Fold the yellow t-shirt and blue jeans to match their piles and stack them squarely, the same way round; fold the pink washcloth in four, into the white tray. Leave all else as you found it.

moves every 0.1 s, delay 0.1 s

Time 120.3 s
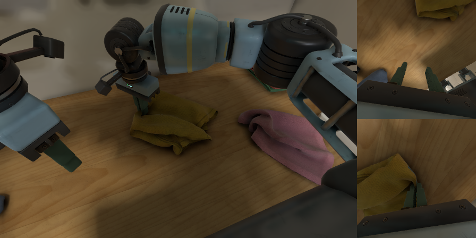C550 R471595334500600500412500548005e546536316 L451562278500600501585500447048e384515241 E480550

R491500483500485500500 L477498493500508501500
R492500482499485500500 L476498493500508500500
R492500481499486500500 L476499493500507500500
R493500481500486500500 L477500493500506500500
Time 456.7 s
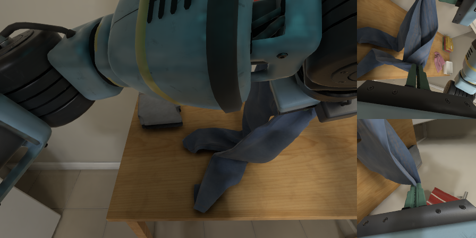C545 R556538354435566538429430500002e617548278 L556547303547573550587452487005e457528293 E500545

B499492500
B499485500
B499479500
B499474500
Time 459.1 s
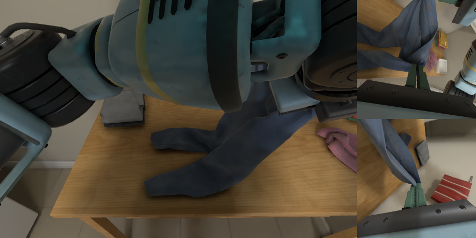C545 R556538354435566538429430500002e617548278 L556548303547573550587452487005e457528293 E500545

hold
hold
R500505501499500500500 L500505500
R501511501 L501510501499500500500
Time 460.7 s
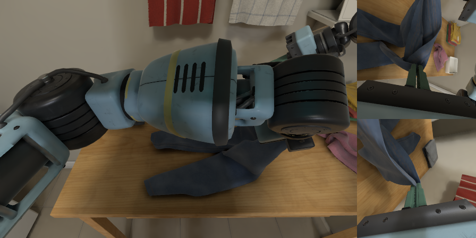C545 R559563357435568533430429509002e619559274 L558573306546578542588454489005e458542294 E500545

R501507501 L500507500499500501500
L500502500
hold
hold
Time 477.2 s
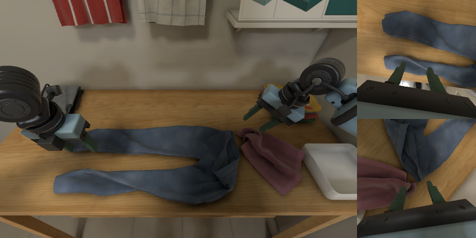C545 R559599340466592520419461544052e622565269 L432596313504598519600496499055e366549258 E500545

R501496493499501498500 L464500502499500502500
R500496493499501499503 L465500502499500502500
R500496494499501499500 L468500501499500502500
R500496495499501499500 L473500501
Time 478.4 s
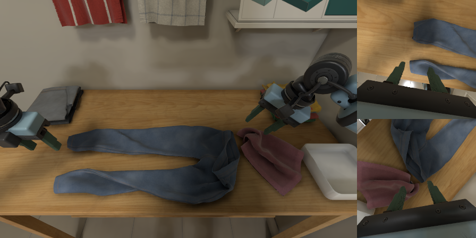C545 R559596336471594519419465547055e623563268 L408596314500599517600501498059e359547245 E500545

R491502496498498496500 L497502505501510499500
R490503495498498494497 L497503506502511499500
R488503495498498494500 L496503506503512500500
R487504494497498494500 L495503506503513500500
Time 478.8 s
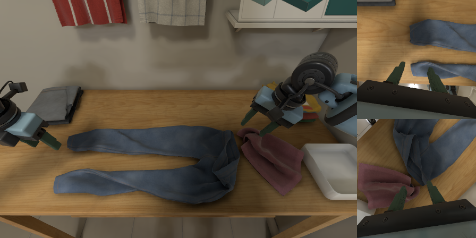C545 R555597334477596515415473545052e620563272 L407597316503598519599500483059e359548244 E500545

R487504493497498493500 L495503507503514499500
R486504493497498493500 L496504507503515499500
R485503493497497492500 L496504508503516499500
R484504493496497492497 L495504508503516499500
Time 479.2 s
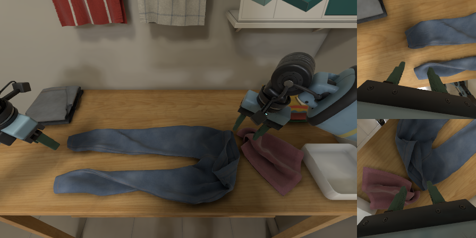C545 R549599331487599510412483543052e615563277 L405598319509597522592500462059e358548242 E500545

R484504493496497492500 L494504508503517500500
R484505492496497492500 L495504508503517500500e499499498
R483504491497497492500e481493514 L495503509504517499500e500498500
R483504491497497491500e481487515 L495504509504518499500
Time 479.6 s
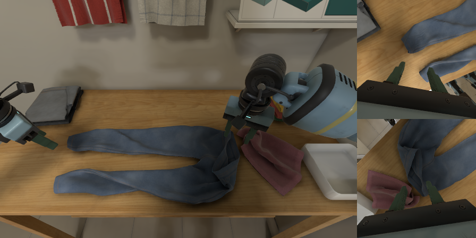C545 R542601327499600504408497540049e606562283 L403600323516596523580501439059e358549242 E500545

R483505492496497491500e480485515 L495505508503518499500
R483505492496497492497e478485514 L495504508503518499500
R483504492496497492497e478485513 L495503509504518500500
R484504492496497492500e477486512 L495504509504517500500
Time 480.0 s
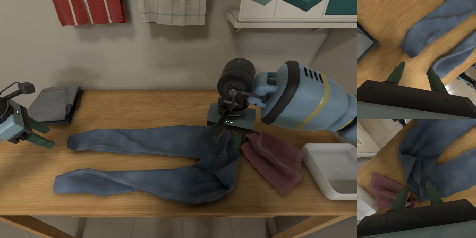C545 R534603324512599499407511535046e597556289 L400602326523595522560504420059e358549242 E500545

R484505492496497492500e476486511 L495505508503517499500
R484504493497497492500e475484510 L495503508503517499500
R484504492497497492500e474485509 L495504508503516500500
R485503492497498493500e474485508 L496504507503515500500
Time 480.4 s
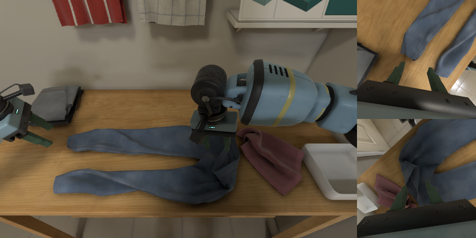C545 R527605320524597495408525530046e587549294 L398604330530593519537507408059e359550244 E500545

R486504493497498494500e476486506 L496503507503515499500
R487504494497498494497e475487505 L496503506503514499500
R489503495497498494497e476489504 L496503506503512500500
R489503495498498494500e478494503 L497503505502511500500
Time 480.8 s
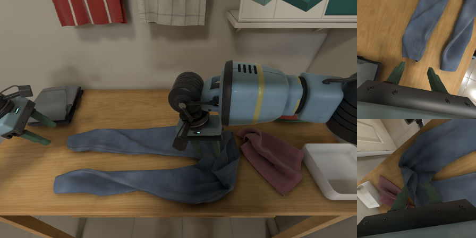C545 R521606317534594491410535526043e575543297 L396605333535592516517511402059e361551248 E500545

R490502495498498495500e481495502 L497502505502510500500
R492502496498498496500e484494501 L498502504502509500500
L499501502
R499500499 L500500501
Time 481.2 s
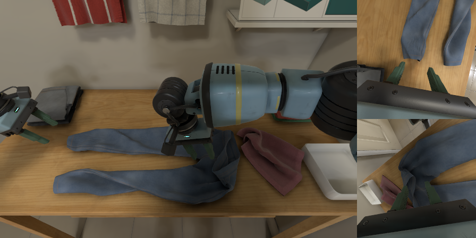C545 R517607315541591490412542522043e567540298 L395606335537592514502514401059e362552250 E500545

L500500500500500500500
L500500500
hold
hold
R500502497500498499500 L502501496499499501500
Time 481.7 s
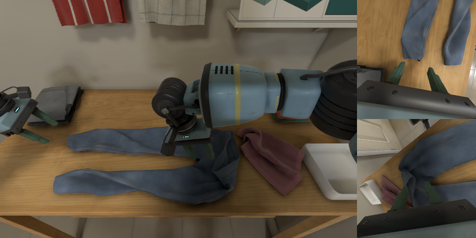C545 R517607315541591490412542522043e566540298 L395606335537592513502514401059e362552251 E500545

R500503494500495498500e495494500 L504501491498498502500
R500504492500493497500 L505502488497497503500
R500503492500493497500 L505502488496496504496
R500505492500492497500 L506504487496496504500
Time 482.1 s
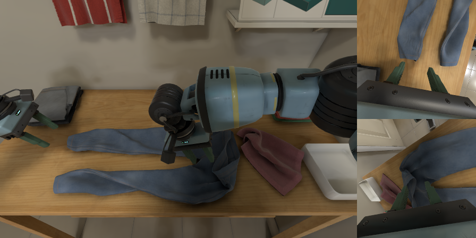C545 R517608313544589493412545515043e565538298 L397607331534593512505510401059e362552249 E500545

R500505492500491497500e492495500 L507504486496496504500
R500505492501491496500e491494500 L507505485495495505500
R501504493501490496500e492497500 L506505486495495505496
R501505493500489496500e492500500 L506506486495495505500
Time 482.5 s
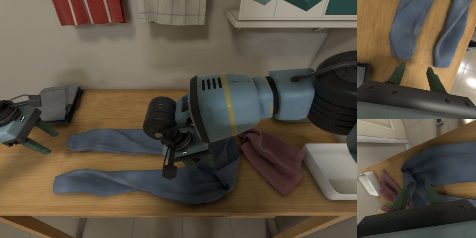C545 R517610309550587500413550504043e562537298 L400608325526596507512504401050e361551247 E500545

R501506493500489496497 L507506486495495506497
R501507493500489496500 L507508486494495506500
R501506494500489495500 L506508487495495506497
R502506496501488495500 L505509488495495506500
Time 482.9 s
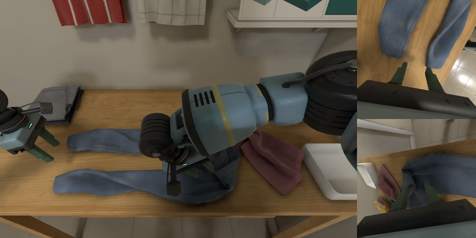C545 R518613306554584509417555489040e559537298 L403611319517598502520498402044e361552247 E500545

R502506496501488495500 L505510489494494506497
R502506497500488495500 L505510490494494506500e504499508
R502506498500488496500 L505510492494494505500
R502506499500489496500 L504510493495495505500
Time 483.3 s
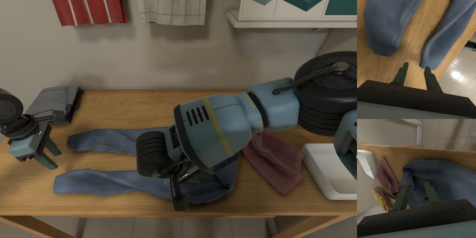C545 R519616305558579520425561475040e556538298 L405616314508600495529493404042e362552250 E500545

R502506500501492497500 L503511494496496505497
R505507501501495498500 L502512495
R507507503 L502514495
R508506504 L502514496
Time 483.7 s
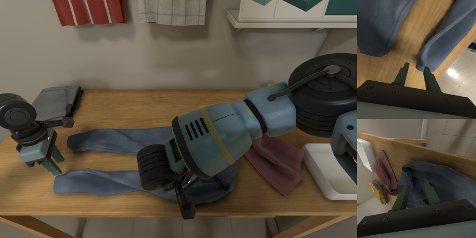C545 R520619305558577527430564468040e554538298 L406621312503599490534490406039e363554252 E500545

R509505505 L501513497
R509504504 L501512498
R508502504 L500510499
R507501504 L500507500
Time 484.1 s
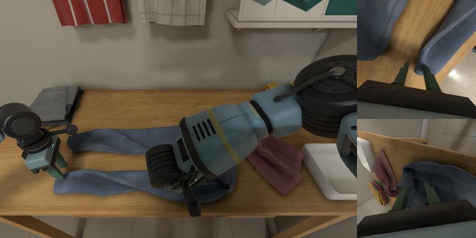C545 R524621307558577527430564468040e557539298 L407626310504599490533490406039e363556252 E500545

R507501503 L500505500
R507501502 L500505500
R506501503 L500504500
R505501503 L500503500
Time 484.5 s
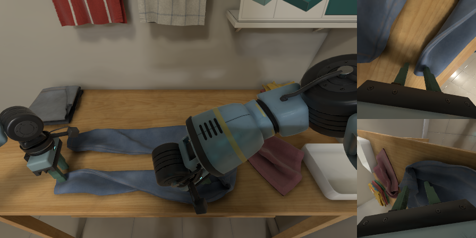C545 R527621308558577527430564468040e560539298 L407629310504599490533490406039e364557252 E500545

R504500502 L500502501
R503500501
hold
hold
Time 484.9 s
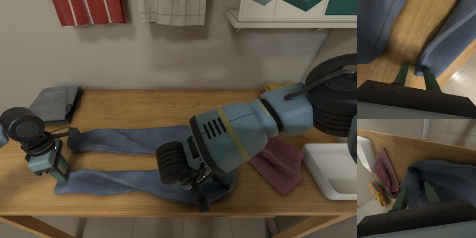C545 R529621309558577527430564468040e562538298 L407629310504599490533490406039e364557252 E500545

hold
R500500501500500500493 L501501499500500500492
R501500501500500500486 L501501497500500500486
R502500501 L501501496
R502500501500500500493 L501502497500500500493
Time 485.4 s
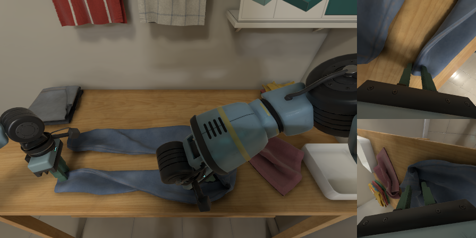C545 R529621309558577527430564468026e562538298 L407629310504599490533489406025e364557252 E500545

R502500501 L501502497
R502501501500500500493 L500502496500500500494
R502501501 L501503496
R502500501499500500495 L501503496500500501496
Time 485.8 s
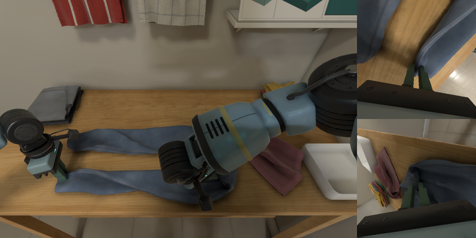C545 R530622309558577527430564468013e563538298 L407629308504599490533489406012e363557251 E500545

L501503495
hold
L500503497
R500500500501500500495
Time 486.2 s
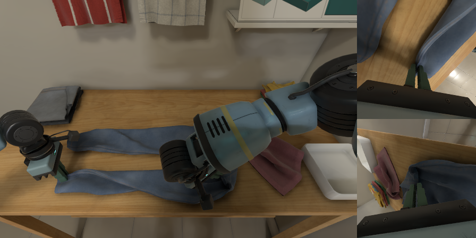C545 R530622310558577527430564467006e563538298 L408629307503599491533490406008e363557251 E500545

L500504498
L500504498
hold
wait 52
R501499500501503502500 L500502498
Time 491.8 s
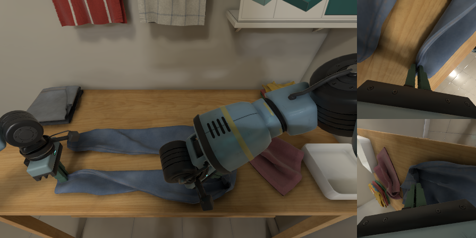C545 R531622310558577527430564468002e563538298 L408629307503600491533490406008e363557251 E500545

R502497500502506504500 L500501498500501499500
R502496500504507505500 L500499499
R503496499504508506500 L500497499501501500500
R503495499505509507500 L500496500501501500500
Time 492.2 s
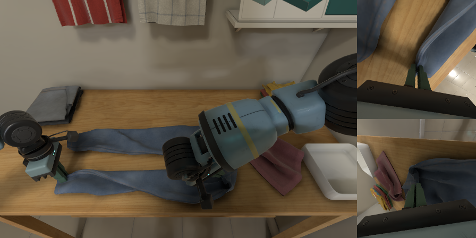C545 R531620309556579526424561477002e566537298 L408629307504599491532490406007e363556250 E500545

R504494499505509507500 L500495500501501499500
R504494499505510508500 L499495500501502499500
R504495499506511508500 L499495500501502499500
R505495499506511508500 L500494501501502499500
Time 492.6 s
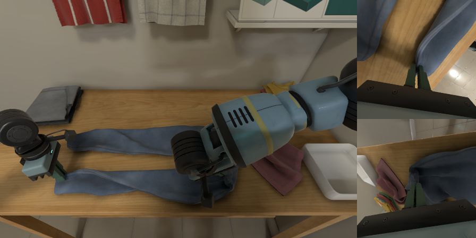C545 R533618309550583524415553493002e572536297 L408627307505600492530491405007e362556249 E500545

R505495499506511509500 L500494501502502499500
R505495499506512509500 L500494500
R506495499506513509500 L500494499501502500500
R506495499507513510500 L500494500502502499500
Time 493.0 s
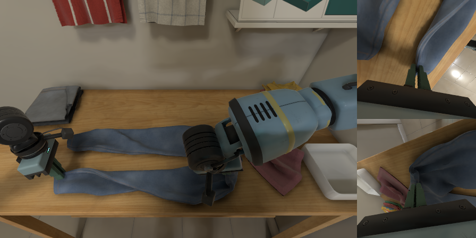C545 R535615308543587524410541513002e580535296 L408624307506600495528493404007e361555247 E500545

R506496499507512510500 L500494500502502499500
R505498499505511508500 L500495500
R504498500503510506500 L501496500501502499500
R503499500501509505500 L500497500
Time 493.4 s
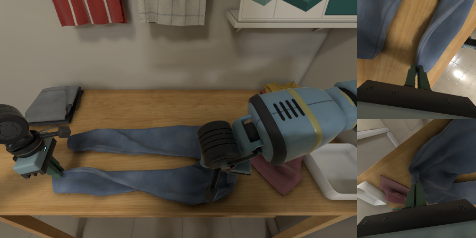C545 R538614308535590524409526533002e589535294 L408622307507600497525495403007e360554246 E500545

R503499499501510506500 L500497499501501500500
R503499499502510506500 L500497500501502500500
R504499500502510506500 L500497500501502499500
R504499500501509506500e510498495 L500497500501502499500
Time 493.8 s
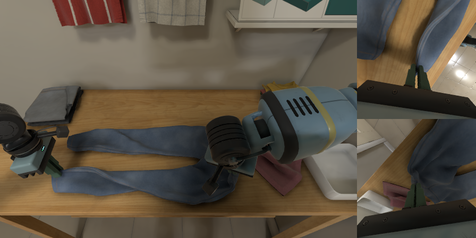C545 R539613308530593522413518546002e594536292 L408620307508600498522496403007e360553245 E500545

R504498499501509506500 L500497499
R503498499501510505500 L500497500501501500500
R503499499501510506500 L500498500502502500500
R503499500501510506500 L500497500502502499500
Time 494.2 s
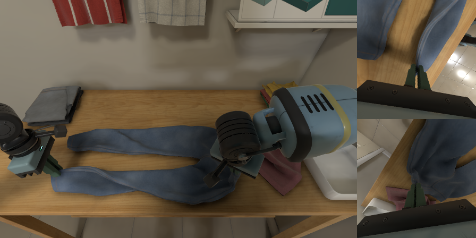C545 R541613308525595519420510559002e598535290 L408619307508600500520498402007e360553244 E500545

R504499500501510506500 L501497499501502499500
R504499500502509505500 L501497499
R504499500502509505500 L500497500501502500500
R504499500501510506500 L500497500
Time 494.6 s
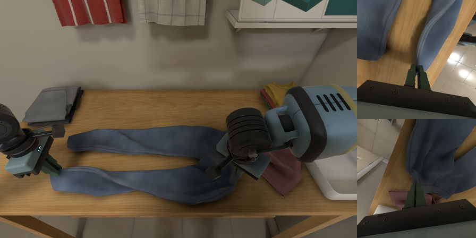C545 R542612308519596518429502570002e603537287 L408618306509600501517499401007e359552243 E500545

R504499499501510506500 L500497500501501499500
R504499499502509506500 L501497499501502499500
R503499500502509505500 L501497499501502499500
R504499500501509505500 L500497499501502500500
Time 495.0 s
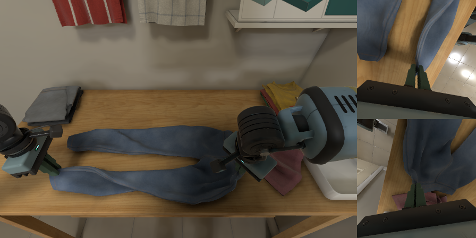C545 R544612307513598517440494580002e609538284 L409617306510599502514501401007e359552242 E500545

R504499500501509505500 L500497500502502500500
R504499500501509506500 L500498500
R503499499501509505500 L500498499501501499500
R504499499501509505500 L501498499
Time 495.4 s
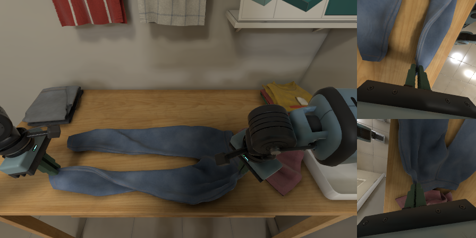C545 R546611307507598517452488587002e613539281 L409615306511599504512503401007e358552241 E500545

R504499500501509505500 L500497499501502500500
R505499500502511507500 L501496499501503500500
R506499500502514508500 L501496499502503499500
R507500500502515509500 L501496499502502499500
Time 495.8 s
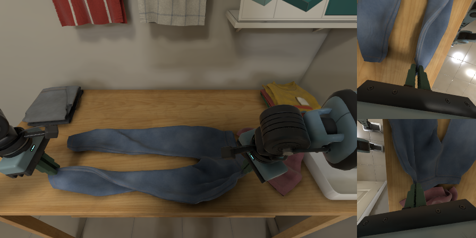C545 R548611307501598519468483593002e618541277 L409614306512599505509504400007e358551240 E500545

R506500500502514508500e515501486 L500496499502502499500
R506499499502513508500 L501496499501502499500
R506499500502512507500 L501497499501502500500
R505500500501511506500 L501497499501502500500
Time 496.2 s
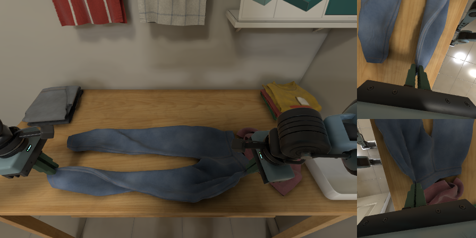C545 R550610307493597522490477597002e624542271 L409612305513599507506507400007e357550238 E500545

R504500500501509505500 L500497499501502499500
R503500500501505503500
hold
R500500500
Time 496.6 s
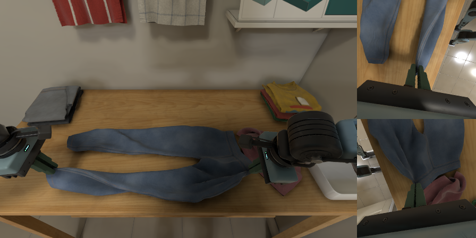C545 R552610307490596524502476597002e628543267 L409611305514599508504508400007e357550237 E500545

hold
hold
hold
R500497502 L499497501
R499494505499500501500 L498494503500500499500
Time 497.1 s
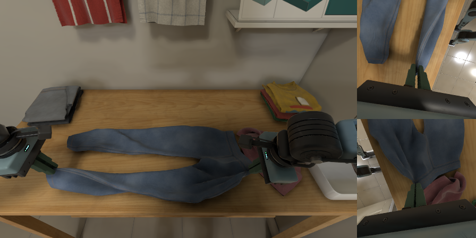C545 R552610307490596524502476597002e628543267 L409611305514599508504508400007e357550237 E500545

R499492507 L498491504499500498500
R499492508499500501500 L497490505499500498500
R499491509499500501500 L497489506499501498500
R499491511499500501500 L497489508499501497500
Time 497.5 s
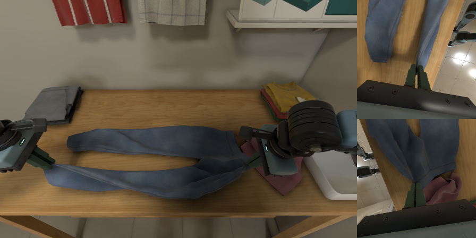C545 R551607310488597523502477597002e627542267 L408607307517598507504507400007e357549238 E500545

R499492512499500501500 L497490509499500497500
R498493513498500502500 L497491510498500498500e502496507
R498493515497500502500 L497491510498500498500
R498494516497500501500 L498491511498500498500
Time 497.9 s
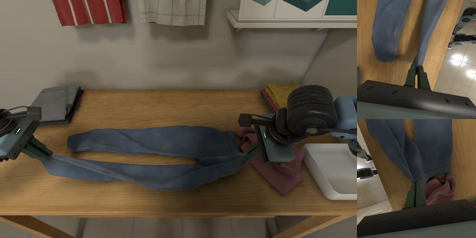C545 R551604316486597520502480598002e626541269 L407603311521598505503504400007e358549240 E500545

R498495515497500501500 L498492512498500499500
R498496515496500501500 L498493513498501499500
R498497515496500501500e493496508 L498494512
R498498515497499501500e492496508 L498495512499500499500
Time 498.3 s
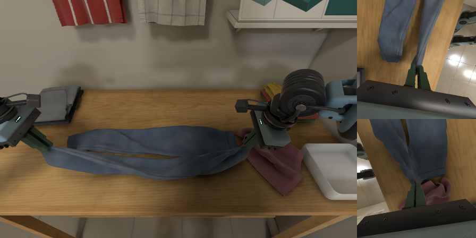C545 R550602323484598514502486599002e623540272 L406600316523597501503501400007e359548245 E500545

R498498513497499501500 L498496511499500499500
R498498511498500501500 L499496509499500499500
R500500506
L500499502
